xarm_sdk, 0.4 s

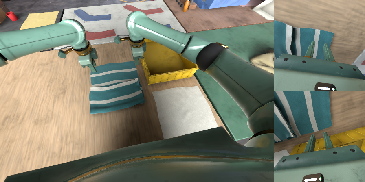R 585 -96 866, 12 0 -99, 99 -2 12, 29. L 585 135 863, 12 1 -99, 99 -2 12, 29. Base. Camera 159 -13 1288, 48 -10 -87, -20 -98 0
right.set_servo_cartesian([584.9, -96.1, 866.0, 173.3, -0.2, 89.1])
right.set_gripper_position(220)
left.set_servo_cartesian([585.3, 135.3, 863.5, 173.2, -0.5, 88.8])
left.set_gripper_position(226)
base.move(0.0, 0.0, 0.0)

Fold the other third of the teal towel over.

right.set_servo_cartesian([614.1, -83.3, 848.3, 175.5, -0.6, 89.1])
left.set_servo_cartesian([613.3, 145.5, 844.9, 175.5, -0.3, 89.2])
left.set_gripper_position(225)
base.move(0.1, 0.0, 0.0)
